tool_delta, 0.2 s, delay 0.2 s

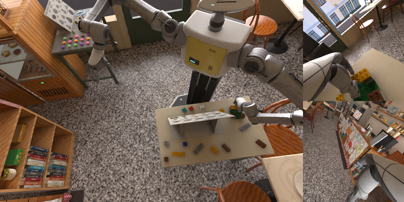R -361 712 569, 0 100 0, -58 0 -82, 104, tips 9 -10 133, 25 112 135, 6 113 135, -11 113 131. L 562 1210 534, 0 100 0, -3 0 -100, 10, tips 17 -32 121, 19 -68 122, 7 -48 72, -11 -45 64. Base. Camera 1268, -10 88 46, 99 11 0

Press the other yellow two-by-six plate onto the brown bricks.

R500500500m500500500 L500500493500500500503t500502501i499496501m500501508r500502507 B500500500
